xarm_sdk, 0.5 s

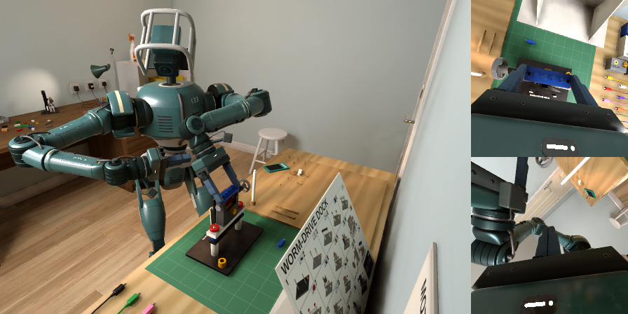R 394 -76 246, -2 100 0, -50 -1 -87, 0. L 549 -9 196, 51 31 -80, 52 -85 1, 86. Base. Camera 1179 -339 637, -79 44 -42, 48 88 3
right.set_servo_cartesian([393.5, -76.0, 246.4, -90.2, 29.8, 1.2])
right.set_gripper_position(0)
left.set_servo_cartesian([549.3, -9.0, 196.1, 179.5, -36.7, 31.6])
left.set_gripper_position(668)
base.move(0.0, 0.0, 0.0)

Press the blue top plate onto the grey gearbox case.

right.set_servo_cartesian([395.7, -76.3, 245.5, -90.1, 29.9, 1.2])
right.set_gripper_position(39)
left.set_servo_cartesian([549.6, -8.8, 188.6, 179.8, -35.5, 31.4])
left.set_gripper_position(594)
base.move(0.0, -0.1, 0.0)
